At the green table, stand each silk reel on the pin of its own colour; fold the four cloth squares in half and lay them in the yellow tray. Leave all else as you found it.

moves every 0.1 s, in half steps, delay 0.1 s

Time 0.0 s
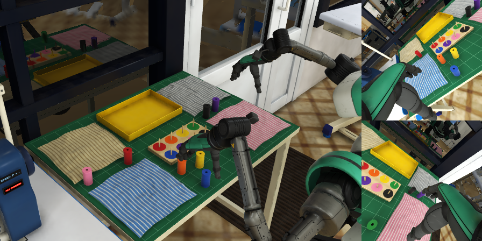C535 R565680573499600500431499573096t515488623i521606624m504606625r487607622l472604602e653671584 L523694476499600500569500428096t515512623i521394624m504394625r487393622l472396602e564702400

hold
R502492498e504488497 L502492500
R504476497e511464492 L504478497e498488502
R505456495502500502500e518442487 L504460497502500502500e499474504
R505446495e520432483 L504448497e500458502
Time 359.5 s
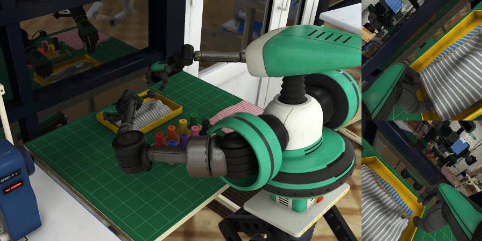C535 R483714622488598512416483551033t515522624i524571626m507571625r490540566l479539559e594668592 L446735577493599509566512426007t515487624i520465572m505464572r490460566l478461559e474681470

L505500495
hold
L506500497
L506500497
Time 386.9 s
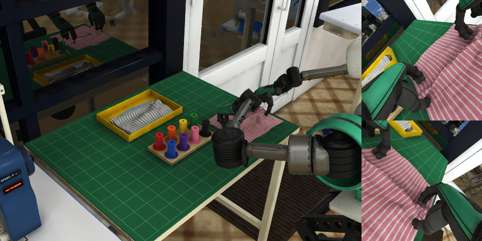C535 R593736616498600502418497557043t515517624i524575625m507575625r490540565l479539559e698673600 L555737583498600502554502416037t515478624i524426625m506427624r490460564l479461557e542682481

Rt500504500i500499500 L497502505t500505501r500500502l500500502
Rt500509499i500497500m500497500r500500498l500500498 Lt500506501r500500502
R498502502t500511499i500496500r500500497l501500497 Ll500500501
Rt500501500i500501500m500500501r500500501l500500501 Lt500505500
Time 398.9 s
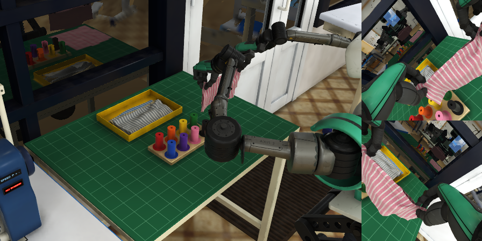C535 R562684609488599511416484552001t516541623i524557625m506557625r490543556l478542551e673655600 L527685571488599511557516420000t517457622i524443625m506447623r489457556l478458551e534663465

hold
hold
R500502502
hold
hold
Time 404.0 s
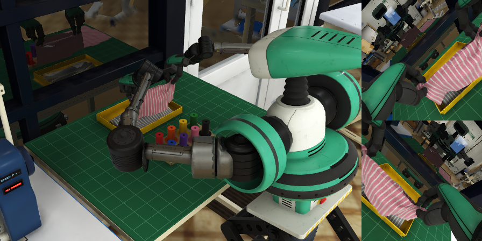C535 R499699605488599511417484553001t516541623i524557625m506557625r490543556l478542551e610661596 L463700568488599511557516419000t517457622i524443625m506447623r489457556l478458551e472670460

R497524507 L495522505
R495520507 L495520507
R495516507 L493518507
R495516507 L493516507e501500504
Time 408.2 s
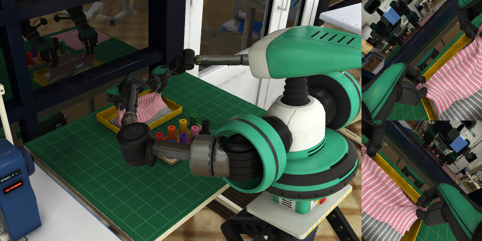C535 R484719621488599512417484553001t516541623i524557625m506557625r490543556l478542551e595669591 L448719584488599512557517419000t517457622i524443625m506447623r489457556l478458551e477676473

R490522516 L486520512
R488522516 L488520512e509500517
R490522514 L488522512e509500517
R492520511 L487520510
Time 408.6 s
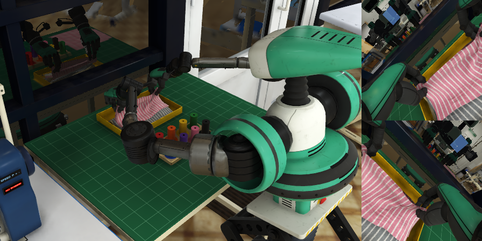C535 R481723624488599512417484553001t516541623i524557625m506557625r490543556l478542551e591671589 L445723587488599512556517419000t517457622i524443625m506447623r489457556l478458551e479677477

R492520511 L491520509
R492516511 L491516507
R495514509 L493514507
R497512507 L493510505
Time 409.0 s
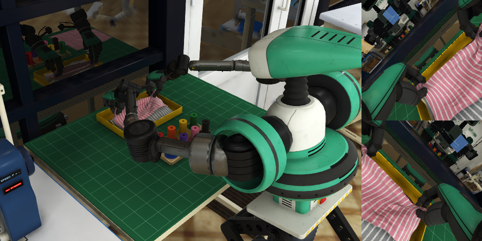C535 R479727626488599512417484553001t516541623i524557625m506557625r490543556l478542551e587673587 L443728589488599512556517419000t517457622i524443625m506447623r489457556l478458551e481678480

R497508505 L494506503
hold
hold
hold
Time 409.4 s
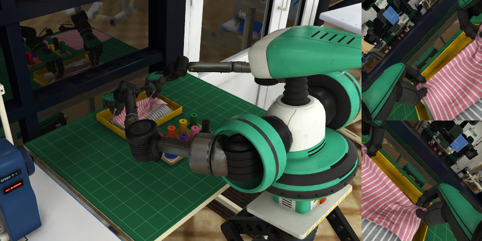C535 R478728627488599512417483553001t516541623i524557625m506557625r490543556l478542551e586674586 L443729589488599512556517419000t517457622i524443625m506447623r489457556l478458551e482679482

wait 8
R500500502t501513495i498494498m500494497r500500501 L496500501500498498500t500491496i498506497m500503498r500501501l501501501
R499500504t500499499i499503499m500503499r500497503l500499501 L494500503t499504501i499497500m501493501r500502504l501503503
R495500507t499485501i500512500m500512500r500497506l501497505 L493498505500500500500t498517502i500488500m501484502r500501506l501502507
R493500509t499482501i500513500m500513501r500499505l501498505 L493498507t498521502i500487500m501483502r500502508l501502507
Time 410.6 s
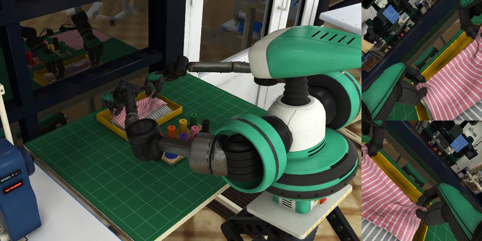C535 R478729627488599512417483553004t516540623i523559625m506559624r490541558l478541552e585674585 L442729590488599512557516420001t516458622i523441625m506443624r490458559l478460553e483679482

R491498505498498500500t499484501i501511501m500510501r500500504 L495498509t499517502i500489501m500488501
R493498507t500493500i500504500l500500502 L493498509t500507501i500496501l500500502
R493498507i500501500r500500502l500500502 L493498509i500499500m500499500l500500501
R493498507r500500502 L493498509r500500501
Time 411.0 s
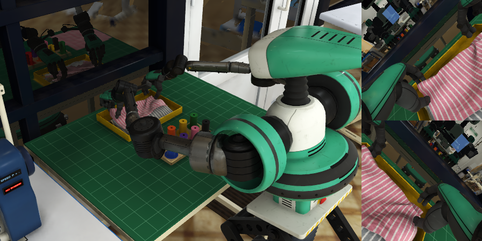C535 R476728629488599511417484553033t515523624i524571625m506571625r490540563l479539557e582674583 L440729592488599512557516419034t515478625i523429626m506428625r490460565l478461559e484679486

R493498507r500500502l500500502 L495498507
R495498505r500500502 L495496505
R496496503
L498496502
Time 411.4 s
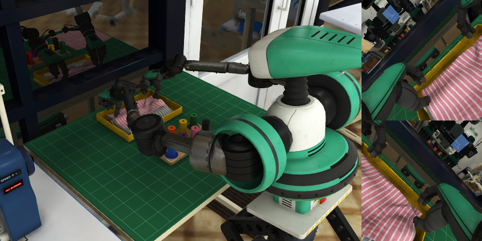C535 R475728631488599511417484553034t515522624i524571625m506571625r490540566l479539559e579674581 L439728593488599512557516419033t515477625i523429625m507429625r490460566l478461559e486678488

hold
hold
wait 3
R502498500 L502500498
hold
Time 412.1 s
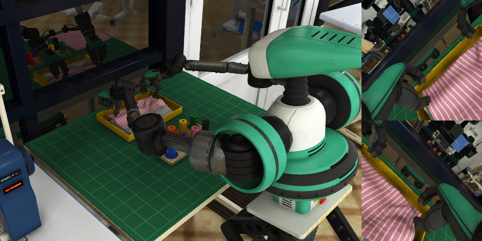C535 R475728631488599511417484553034t515522624i524571625m506571625r490540566l479539559e579674581 L439728593488599512557516419033t515477625i523429625m507429625r490460566l478461559e486678488

hold
R500498498
hold
Rt500496500i500504500m500504500 L502496500t500503500i500497500m500498500
R502492500t500491500i500510500m500509500 L502492500t500508500i500492500m500492500
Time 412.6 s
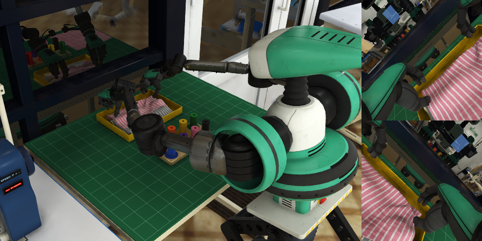C535 R475728631488599511417484553034t515522624i524571625m506571625r490540566l479539559e580674581 L439728593488599512557516419033t515477625i523429625m507429625r490460566l478461559e486678488

R502484498t500486500i500514500m500514500 L502484498t500513500i500487500m500487500
R502474498t500483500i500516500m500516500 L502474498t500516500i500484500m500484500
R504464497t500482500i500517500m500517500 L503464495t500518500i500483500m500483500
R509454493t500482500i500514501m500517500 L505452491t500518499i500483500m500483500
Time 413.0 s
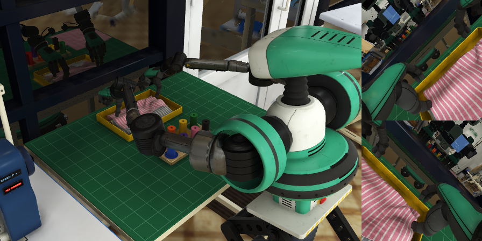C535 R475724630488599511417484553068t515506624i524588625m506588625r490540566l479539559e581672583 L439724593488599512557516419065t515493625i524413625m507413625r490460566l478461559e484676486

R513444490502502500500t500485499i500512500m500515500 L508444485t500517498i500487500m500484500
R523436489i500508499 L513436476498500500500
R532434483500500500500 L515434467i500496499e474470461
R543442477i500503499 L520440457
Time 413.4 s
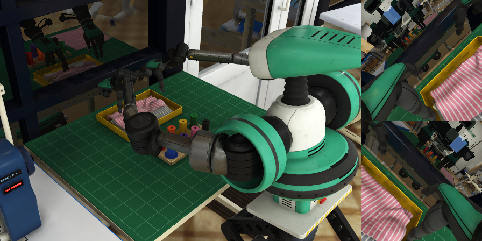C535 R478713628488599512417483553096t515489623i524603625m506605625r490540566l479539559e586667587 L441714589488599511557516419096t515511623i524397625m507395626r490460566l478461559e481673482

R552452470 L527452448500502500500
R560464465 L533464438
R565474460 L536472432
R567478458498502500500 L538476430
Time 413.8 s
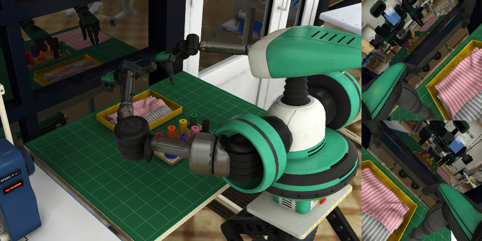C535 R491702621487598512417483553096t515488623i524606624m506606625r490540566l479539559e604662594 L447703577487598512556517419096t515513623i524395624m507394625r490460566l478461559e474670465

R569476458 L538478430e484490432
R567478460 L538478432498502498500e488488435
R565478460 L536478432e493490438
R559478463 L531478439e496492444
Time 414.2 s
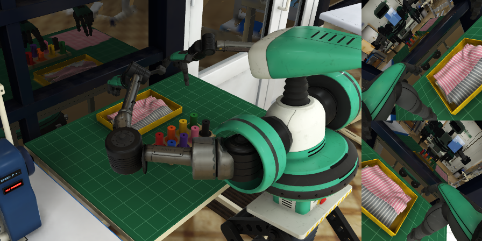C535 R503698614487598512418482554096t515488623i524606624m506606625r490540566l479539559e615661597 L455699564487599512556517419096t515513623i524395624m507394625r490460566l478461559e471668454

R552482468 L528484445e499492452
R543488473 L524486456
R533488479 L519488467500502500500
R524494486 L515494476
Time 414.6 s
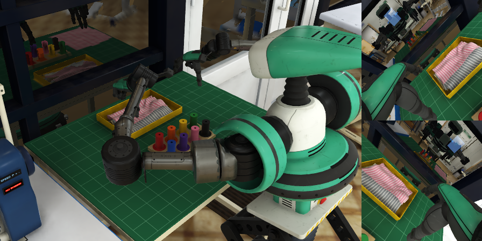C535 R515694607487598512418482554096t515488623i524606624m506606625r490540566l479539559e626659597 L461694552488599512556517419096t515513623i524395624m507394625r490460566l478461559e471666443

R515494492500502498500 L508494485
L503496493
hold
R500500500
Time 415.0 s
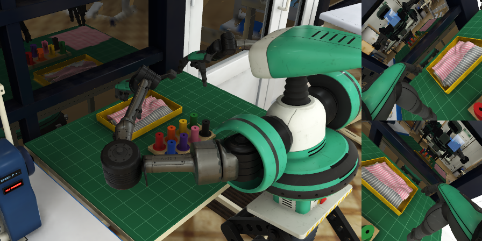C535 R519693604488599512418483555096t515488623i524606624m506606625r490540566l479539559e629659597 L463693549488599512555517418096t515513623i524395624m507394625r490460566l478461559e471666440

hold
hold
hold
hold
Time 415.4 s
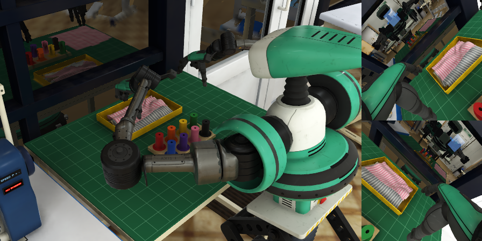C535 R519693604488599512418483555096t515488623i524606624m506606625r490540566l479539559e629659597 L463693549488599512555517418096t515513623i524395624m507394625r490460566l478461559e471666440

hold
hold
hold
hold
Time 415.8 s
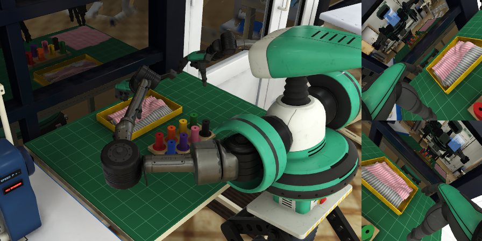C535 R518693605488599512418483555096t515488623i524606624m506606625r490540566l479539559e629659597 L463693549488599512555517418096t515513623i524395624m507394625r490460566l478461559e471666440

done
